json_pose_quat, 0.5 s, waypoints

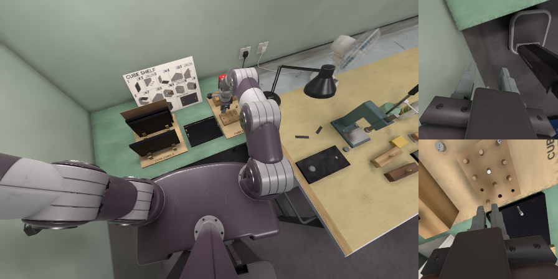R 557 -202 890, 0 0 -100, -100 5 0, 13. L 125 434 1124, -1 0 -100, -26 -96 0, 45. Base. Camera 2 -10 1713, 41 -8 -91, -18 -98 0
{"right": {"position": [0.557, -0.202, 0.890], "rotation": [0.002, -0.691, 0.723, -0.002], "gripper": 0.013}, "left": {"position": [0.125, 0.434, 1.124], "rotation": [0.002, -0.991, 0.133, 0.003], "gripper": 0.045}, "base": [0.000, 0.000, 0.000]}

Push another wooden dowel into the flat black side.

{"right": {"position": [0.557, -0.202, 0.889], "rotation": [0.003, -0.933, 0.360, -0.005]}}
